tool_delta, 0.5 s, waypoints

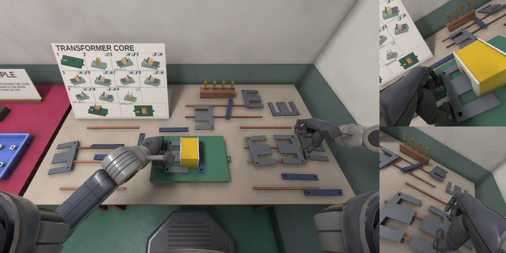R 397 513 296, -21 98 0, 1 0 100, 27, tips 16 18 107, 16 76 108, 6 44 74, -10 40 66, -22 39 60. L -99 559 253, 21 98 0, -1 0 -100, 28, tips 16 -17 106, 16 -77 107, 7 -44 74, -10 -41 65, -21 -39 58. Base. Head 0 55. Camera 593, 0 82 57, 100 0 0

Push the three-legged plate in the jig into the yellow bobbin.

R500500500500500500501t500500500i500500500m500500499r500500500l500500500 L510500509500500500501t500500500i500500500m500500500r500501501l500500502 B500500500
